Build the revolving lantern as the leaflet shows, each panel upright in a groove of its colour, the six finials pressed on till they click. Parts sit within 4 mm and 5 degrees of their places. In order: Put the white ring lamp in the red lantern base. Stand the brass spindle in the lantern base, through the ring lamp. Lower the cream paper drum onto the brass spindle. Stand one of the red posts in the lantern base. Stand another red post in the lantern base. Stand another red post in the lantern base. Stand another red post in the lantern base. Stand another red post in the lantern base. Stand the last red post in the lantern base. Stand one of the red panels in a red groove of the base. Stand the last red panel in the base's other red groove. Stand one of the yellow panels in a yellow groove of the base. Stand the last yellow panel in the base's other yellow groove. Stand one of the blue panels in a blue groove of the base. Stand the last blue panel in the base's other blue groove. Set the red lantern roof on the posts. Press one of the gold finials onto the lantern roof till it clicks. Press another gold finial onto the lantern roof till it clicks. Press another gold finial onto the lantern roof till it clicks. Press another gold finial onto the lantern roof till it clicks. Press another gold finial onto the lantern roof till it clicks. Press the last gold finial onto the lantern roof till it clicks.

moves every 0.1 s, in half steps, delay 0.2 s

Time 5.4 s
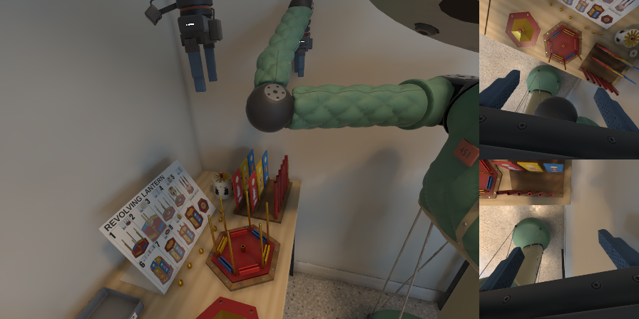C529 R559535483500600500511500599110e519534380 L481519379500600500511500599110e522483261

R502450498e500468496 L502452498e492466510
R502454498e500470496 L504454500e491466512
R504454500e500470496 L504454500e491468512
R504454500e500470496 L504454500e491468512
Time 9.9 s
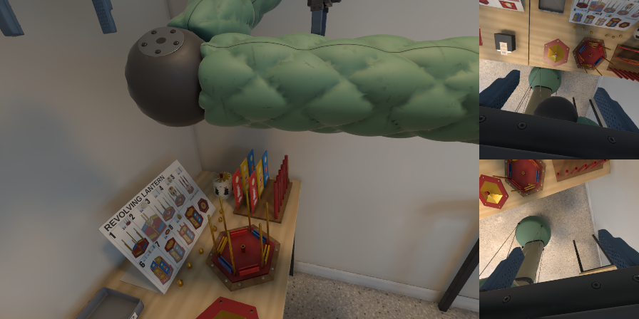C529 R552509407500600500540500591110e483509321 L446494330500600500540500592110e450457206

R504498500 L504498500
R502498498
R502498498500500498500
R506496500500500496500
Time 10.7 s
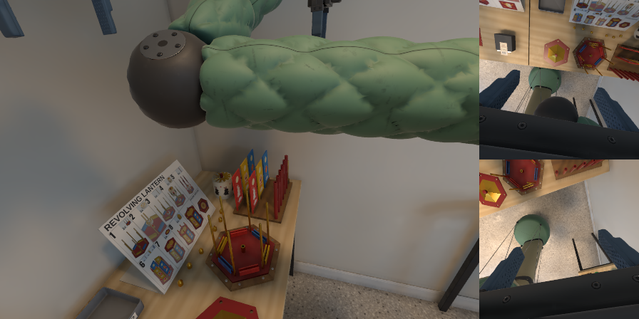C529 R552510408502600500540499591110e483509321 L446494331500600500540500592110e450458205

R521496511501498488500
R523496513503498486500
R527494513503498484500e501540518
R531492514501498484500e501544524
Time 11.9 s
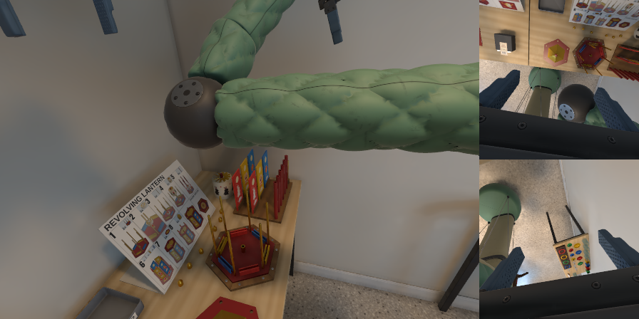C529 R569506417537593503533484593110e486526337 L446494331500600500540500591110e450458205

R539468514496498466500e518568539
R539462512494498464500e520568539
R537458512494498462500e524570541
R536454510492498462500e528574543
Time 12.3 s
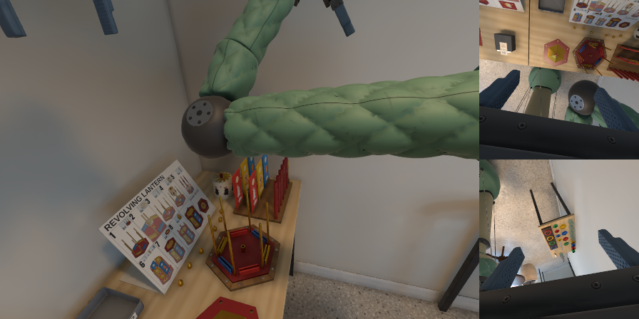C529 R578500422559581501526479594110e490538348 L446494331500600500540500591110e450458205

R532448508490498459500e534574548
R526444505488500457500e534576542
R520442503486502455500e538576542
R514436503484502453500e544578546
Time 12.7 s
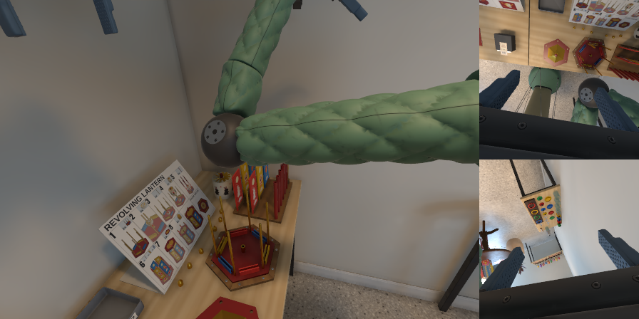C529 R584491424579561498519479596110e496551358 L446494331500600500540500591110e450458205

R504434500482504451500e550580547
R494432498482506451500e554578547
R484430495480508451500e558578547
R474430493478512451500e564576549
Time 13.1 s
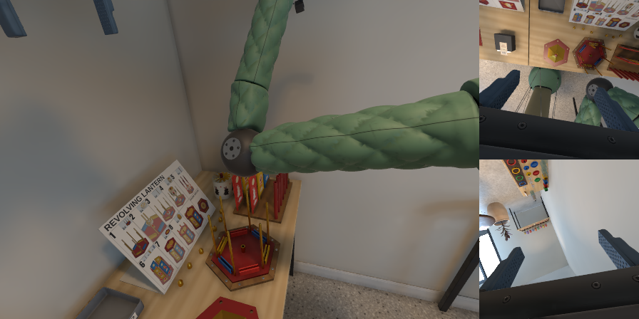C529 R586478425594531491515484598110e506565369 L446494331500600500540500591110e450458205

R462430492479516449500e570574550
R452434490481520449500e574570550
R443440485484522451500e576564548
R433446481486526451500e582560550
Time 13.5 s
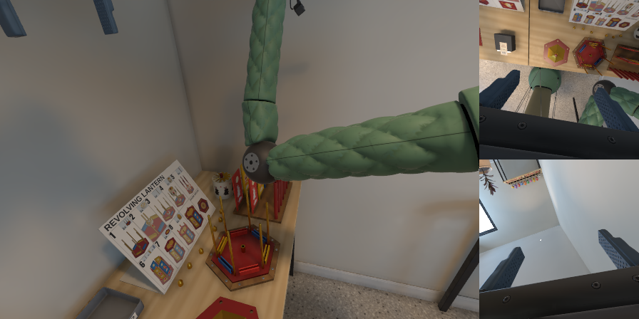C529 R579465425598495480519493598110e519578379 L446494331500600500540500591110e450458205

R427454476490530455500e584552552
R427464474496534458500e582542552
R423470472502536460500e583532554
R419478470506536462500e585524554
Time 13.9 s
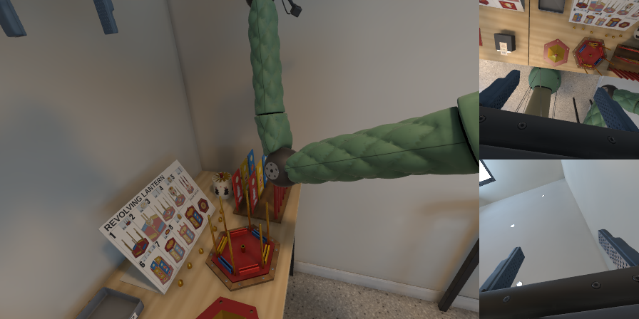C529 R565455422586463465535493593110e535588390 L446494331500600500540500591110e450458205

R419488468512536465500
R416500468516536463500
R415510470520536463500
R413520474522536463500
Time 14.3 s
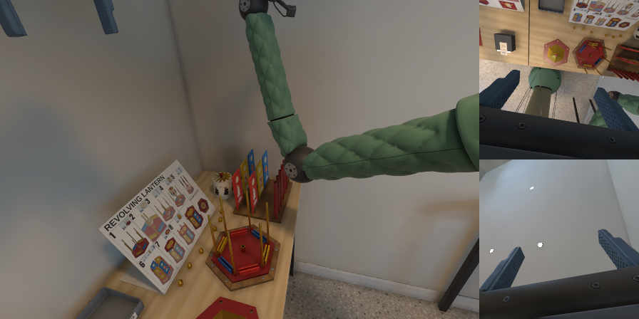C529 R548452417562445443553476581110e552592401 L446494331500600500540500591110e450458205

R413530478526536463500
R411542484526534463500
R412554490528534461500
R414566496528534461500e594480547
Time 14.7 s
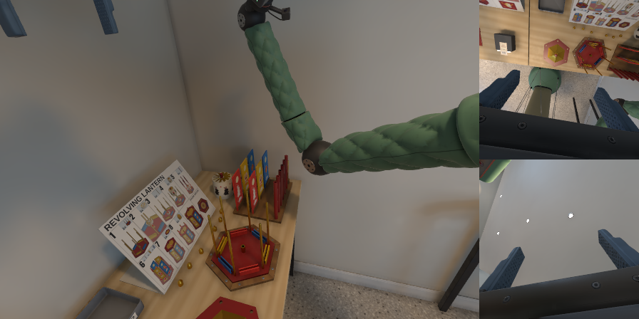C529 R529458413531444423561450561110e570592411 L446494331500600500540500591110e450458205

R418578504530534459500e596474547
R425588512530532459500
R429600522532532458500
R436608531534532458500
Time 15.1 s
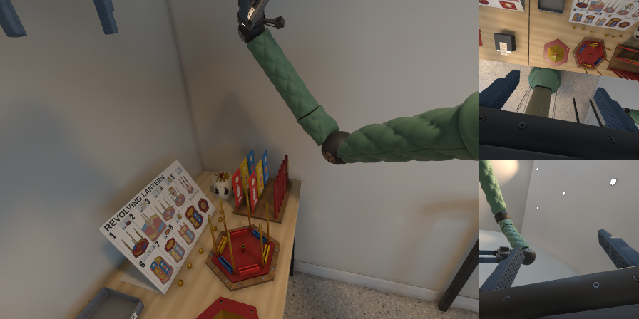C529 R512473413497456410555424535110e590588420 L447494331500600500540500591110e450458205

R444618539534532456500
R456620544532530456500
R462622548530530453500
R463618550528530453500e567440527
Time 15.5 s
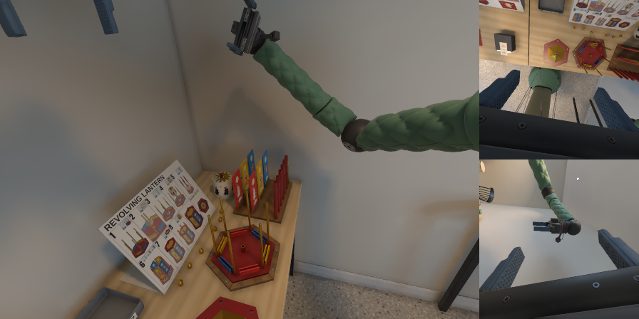C529 R499496421468482407534406506110e609580427 L446494331500600500540500591110e450458204

R456606542522530455500e555432527
R441580525514532459500e539430524
R422546500502534468500e513436521
R413516482491532480500e495444518
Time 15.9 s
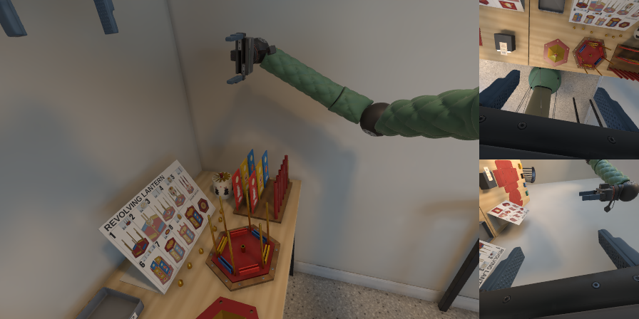C529 R491518430450509414505401487110e621571431 L447494331500600500540500592110e450458204

R411500474485532487500e485452515
R417498476483534489500e485454513
R425500482480534491500e485456511
R434508491478536491500e490458509
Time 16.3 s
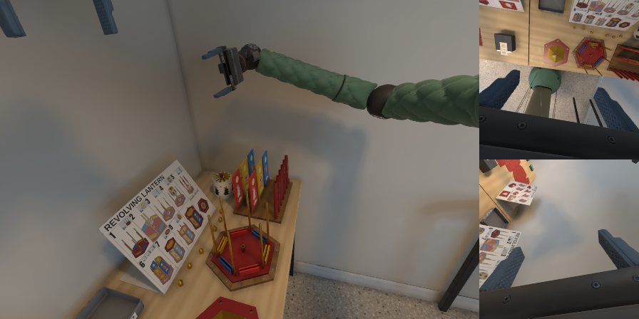C529 R472526428433515428484402494110e625555436 L446494331500600500540500591110e450458204

R442516499478536491500e492464508
R452520508480538491500e492462508
R457526518478540493500e498466506
R467532526478540493500e502468504
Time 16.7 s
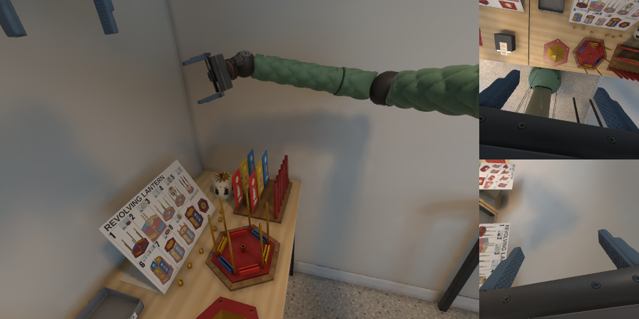C529 R459530428418512444477403513110e628545437 L447494331500600500540500591110e450458204

R478538533478540493500e500470504
R490542542480542493500e506472502
R502548550480542495500e506474502
R513550557480542497500e510478500
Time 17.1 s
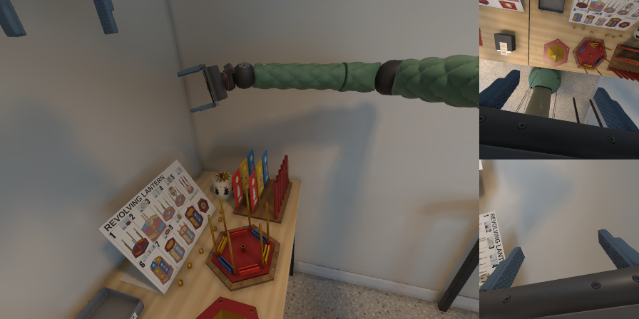C529 R453537434407510464478408531110e630539438 L446494331500600500540500591110e450458204

R521554561480544497500
R527552569478546497500
R528548574474548501500
R528540578470550502500
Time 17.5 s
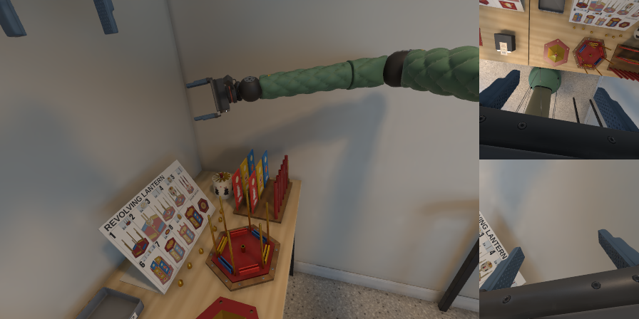C529 R455549448401510496489415552110e637531438 L447494331500600500540500591110e450458204

R526538579466552504500
R524534579464554504500
R524538573462554502500e466494506
R529540568460554498500
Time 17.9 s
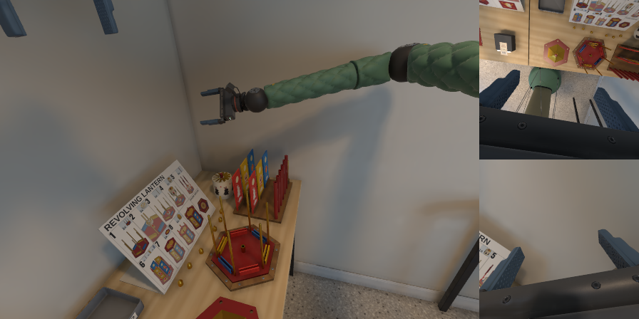C529 R461559465405511529513429569110e638529438 L446494331500600500540500592110e449458204

R533546564460554496500
R537554554462552494500e458496506
R544558544464550492500e456494506
R548556532467548488500e456494506
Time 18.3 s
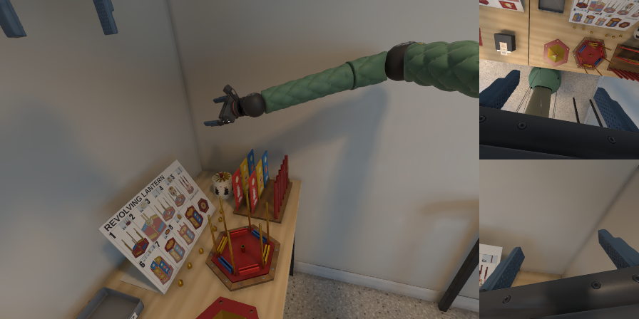C529 R466567478419522554537447576110e635528438 L446494331500600500540500591110e450458204

R551558521467546486500e460498504
R555560513469544484500e460498504
R558558505469542482500e458494504
R556552497471542481500e456496504
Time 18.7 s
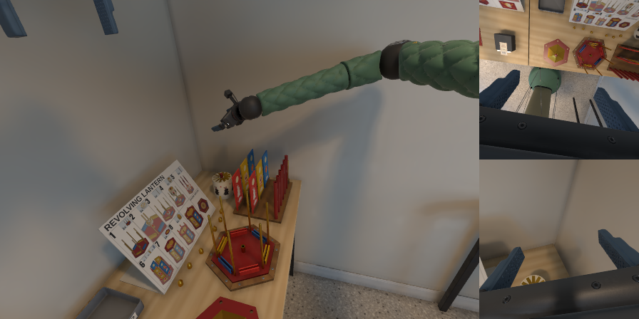C529 R477582487446545571562463570110e630526439 L446494331500600500540500591110e450458204

R553544491471540483500e456496504
R547536486471538483500e452494504
R539526482473534485500e452496504
R527516477473534487500e448500501
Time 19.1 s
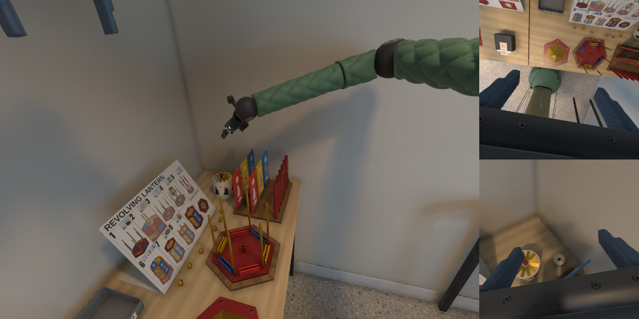C529 R487592487471563572574467558110e626525439 L446494331500600500540500591110e450458204

R517510475472532491500e446508501
R499500474472530497500e442508501
R487496473472530501500e442516499
R475488475472528503500e438518499
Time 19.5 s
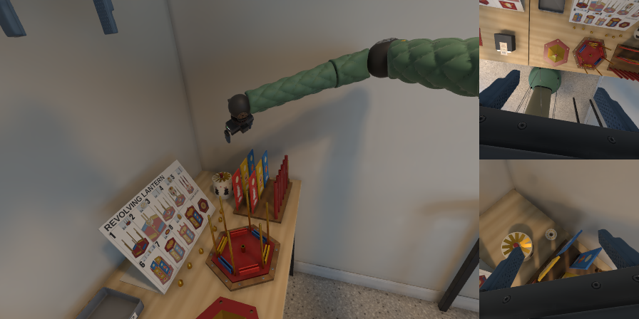C529 R493597483496579561585471544110e619524439 L446494331500600500540500591110e450458204

R469486474474524505500e442522497
R469484476476522507500e444522497
R469486474478520509500e446520497
R471488475478518507500e450526496
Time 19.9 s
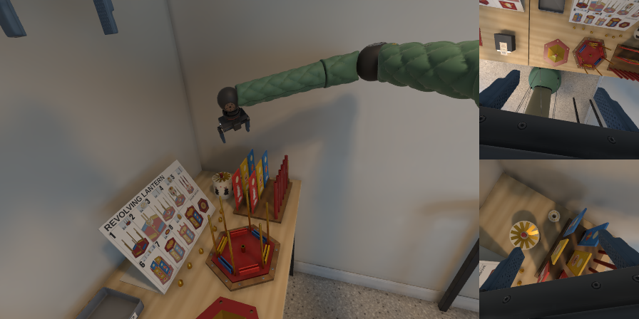C529 R488596478503590544593481532110e611527439 L446494331500600500540500591110e450457204

R473484477480516507500e450524496
R475486477480514507500e452520496
R479490477482514505500e458526494
R479490479482512505500e458524494
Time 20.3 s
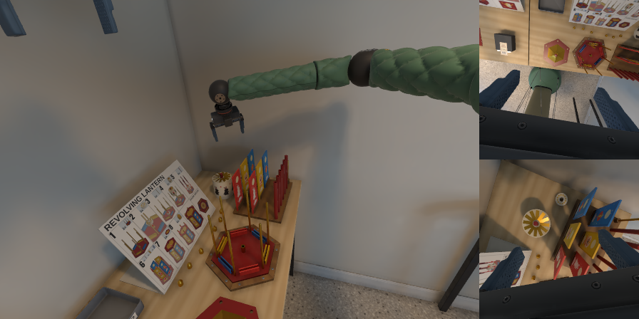C529 R482594474504596529597490522110e605531439 L446494331500600500540500591110e450458204

R479490479482512505500e456520494
R483492481484510503500e458518494
R485488479486510503500e460520494
R487490481486508503500e462518494
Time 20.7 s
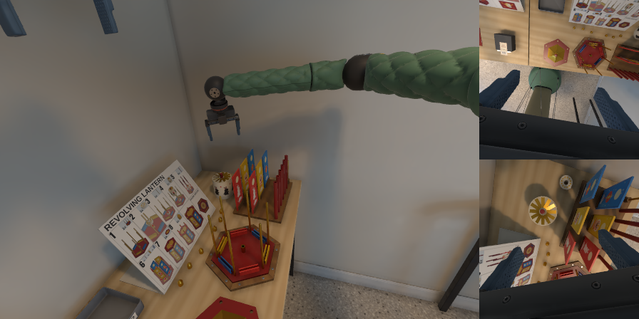C529 R478593470502598517599495515110e602533438 L446494331500600500540500591110e450458204

R489492483488506503500e464518494
R491492486490506503500e466518494
R493492488490506501500e470516493
R495494490492504502500e466514494
